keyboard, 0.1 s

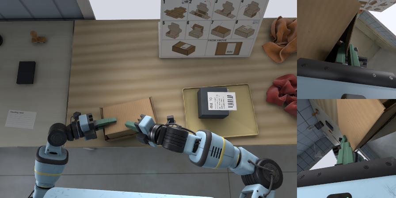R -73 877 147, -75 58 33, 36 77 -53, 0. L -139 921 166, 95 17 26, 5 -91 40, 8. Base. Camera 1023, 0 96 27, 100 0 0

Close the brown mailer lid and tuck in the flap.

R> f1 w2 L> x8
